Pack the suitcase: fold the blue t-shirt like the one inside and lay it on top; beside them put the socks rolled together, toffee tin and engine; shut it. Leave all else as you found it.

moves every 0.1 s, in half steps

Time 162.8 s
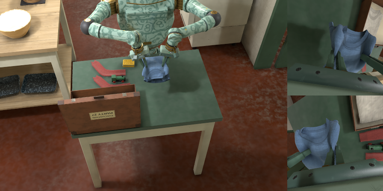C550 R488839592529595489405527487007e405787624 L516839594474595484404473494008e590790644

B501435504
B501436504
B502438504
B502442504
B501446503
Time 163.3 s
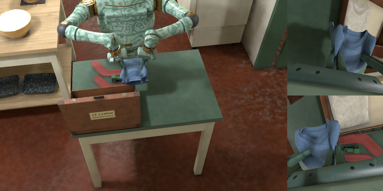C550 R456839587529595490405528486007e373787618 L484839590474595484404473493008e558790641

B500451503
B501458502
B501466502
B500474502
B500483501
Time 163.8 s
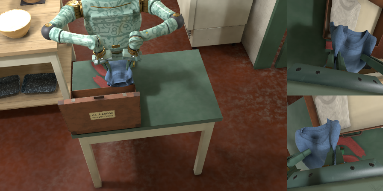C550 R436839584529595490405528485007e353787615 L464839588475595484404473492008e538790639

B500492500
hold
hold
hold
hold
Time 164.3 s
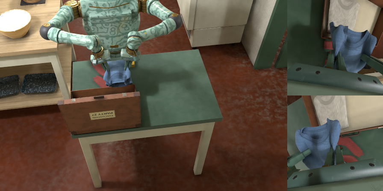C550 R435839584529595490405527485007e351787615 L463839588474595484404473492008e536790639

hold
hold
hold
hold
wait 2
R500498491 L500498491499500498500
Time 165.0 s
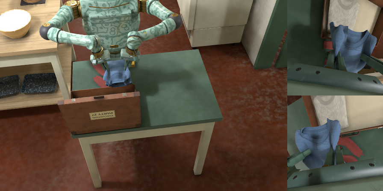C550 R435839584529595490405527485007e351787615 L463839588474595484404473492008e536790639

R498498480497500499500 L501498481
R499500473496500497500 L499500473496500497500
R499500469496498497500 L499500469
R500498466496498497500 L501498465495498496500
R499498462495500496500 L502498462494498497500
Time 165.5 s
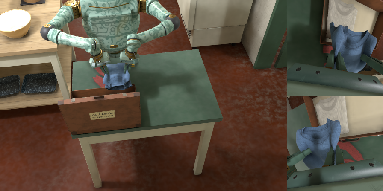C550 R435839577531594488406529484007e353788614 L463839580477595482404475492008e532791636

R499498457494500497500 L502500458494500497500
R500498454494498497500 L500500454495500496500
R501500452494498497500 L503500451493498495500
R502500449493500495500 L503498451493498495500
R502500449493500495500 L504498450493498495500
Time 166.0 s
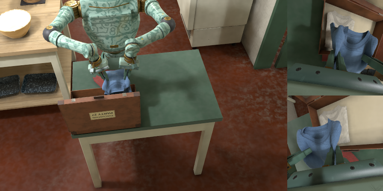C550 R435840564534592484407531481007e356791613 L463840567480595477403478492008e524792632

R504500450493498495500 L504500450492498493500
R506502449494498497500 L505504447492498493500
R507506446494498494500 L507506446494498494500
R508514443494498494500 L508514443494498494500
R506522444494498494500 L508522443493498492500
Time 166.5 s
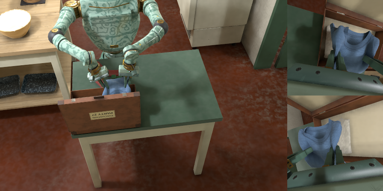C550 R437842549539590480409535478007e364795611 L465842553486595472402483492008e513794628

R506528449494500494500 L508528448493498492500
R505532459496500493500 L506532458496498493500
R503532473497498495500 L503532473497498495500
R503532485496500497500 L501532486495498496500
R501534493 L502534492
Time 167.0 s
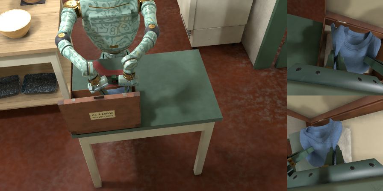C550 R438851539543587478411538476007e372802610 L466850543491595469401488491008e502800626

R501534497497500499500 L503536496499500498500
R499536498 L501534497
R499532498 L500532500
R500528500500500500500 L501528502
R501524502 L501524502
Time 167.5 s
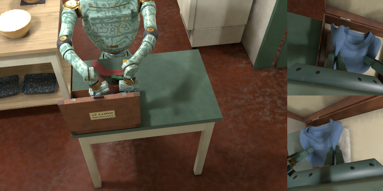C550 R438860538544587477411538476007e373807610 L466860542492594468401488491008e501805626

R499514503 L500514500
R498504501
hold
hold
L501498502
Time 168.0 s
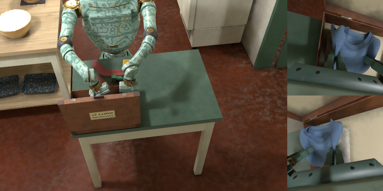C550 R438862538544587477411538476007e373808610 L466862542492594468401488491008e500806626

hold
hold
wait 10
L499500503
R499504503 L499504503
R499508503 L501508502
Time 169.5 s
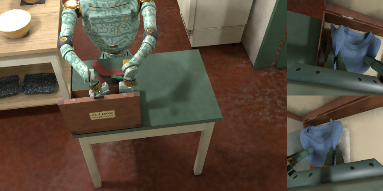C550 R438863539544587477411538476007e373808610 L466863542492594468401488491008e500806626

R498510501 L501510502
R498510501 L499510503
R499510503 L499510503
R499510503 L500510504
R499510503 L500510504
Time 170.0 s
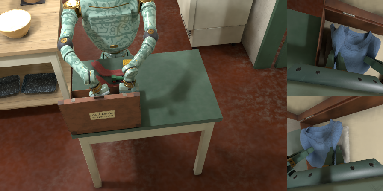C550 R438866539544587477411538476007e373810610 L466866543492594468401488491008e500808626

R499510503 L499510503
R497510504 L499510503
R497508504 L500510504
R500508504 L500510504
R500510504 L500510504
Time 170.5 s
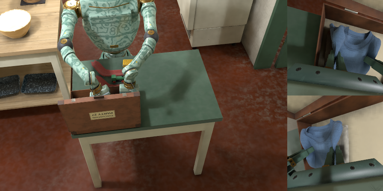C550 R438869539544587477411538476007e373812611 L466869543492594468401488491008e501810626

R498510505 L500508504
R498508505 L501508506e510496501
R498508505 L499508507e508496502
R498510505 L499508507
R499508507 L498510505
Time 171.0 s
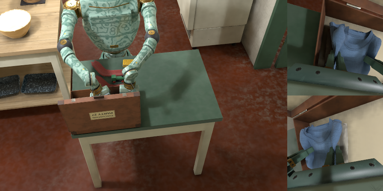C550 R437872540544587477411538476007e371813611 L465871544492594468401488491008e502810626

R499510507 L500512504
R498510505 L500510504
R499510503 L500508504
R499508503 L500510504
R500510504 L502510504
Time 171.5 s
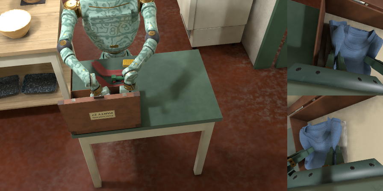C550 R437874541544587477411538476007e371815611 L465874545492594468401488491008e503812626

R499512503 L501512502
R499512503 L501514502
R500496500 L500496500
R500494500
hold
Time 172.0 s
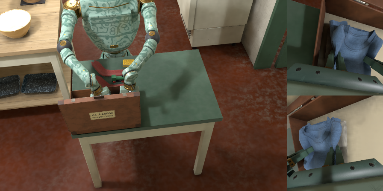C550 R437875541544587477411539476007e371815611 L465875545492594468401488491008e503812627

hold
hold
hold
R499494498 L500496500
R499488498 L499492498
R500490496 L500492496
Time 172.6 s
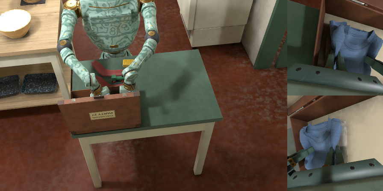C550 R437874541544587477411539476007e371814611 L465874545492594468401488491008e502812626

R501494493 L501494493497500499500
R501496490 L502496492
R500498491500500500508 L502500492500500500506
R495500496 L502500495
R493500499500500500503 L502498499
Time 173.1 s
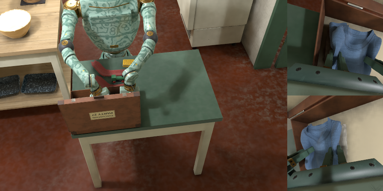C550 R437873539544587477411539476018e373814611 L466873543492594468401488491014e500812626

R493498499
R493496499500500500509 L505498502
R491496500 L505498502
R491498500500500500509 L504498503499500498508
R493498499
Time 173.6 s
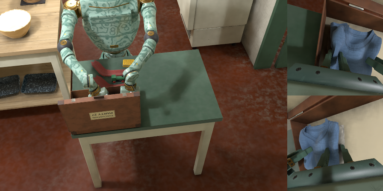C550 R435873539544587477411539476036e372814611 L467873543492594467401489491022e501812626

R493496499 L503496501500500500500
R494488501 L503488501
R496480502 L502480504
R497472504 L500474504
R497468506 L501470506
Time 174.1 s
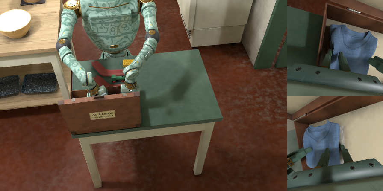C550 R434869539544587477411539476036e370812611 L467870543492594467401489491022e503810626

R495466507 L502468508
R494464510502500504500 L503466510500500500505
R493460516502502508500 L503464514504500498500
R491458521504504511500 L504462520506500499508
R489458529504504511500 L503460526505498497500
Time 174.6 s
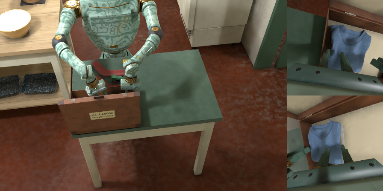C550 R431858543538590478408534478036e366805610 L468859547493595470401490491031e507805627

R487458535503504514503 L504460532505498497505
R484462538503504514500 L502462538505500497500
R484466538504502516500 L504466541508500498503e527468508
R483470536504504516500 L506468540508498498500
R484472534504504516503 L507472537507498496500
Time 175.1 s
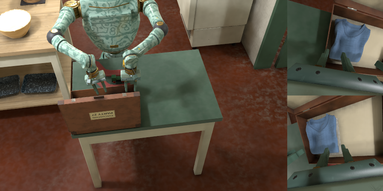C550 R427849552525595480404521483042e361795611 L469850557496597475401493489039e515797628

R484476534503504519500 L505476538507500496500
R484478534503502519500 L506478540506500494503
R486482533502502517500 L508480539506498494500
R487484530503504514500 L506482536507498496500
R487486526502504512500 L506484531505500497500
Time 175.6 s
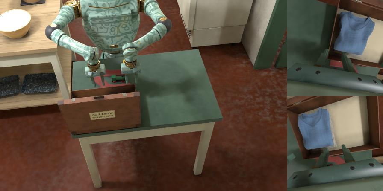C550 R424844561510598482401507486042e360787613 L471845566500598480401498488042e520791631

R488490525502502512503 L506488528505500497500
R489492522501502511500 L505492527
R492494518502502508500 L505494522504498498500
L502496512
hold
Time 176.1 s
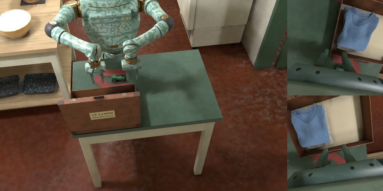C550 R422843565502599483401500487045e360783613 L472843571502598482401500487042e523788632

hold
hold
R499498503
hold
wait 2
R496498505 L496498518502500499500
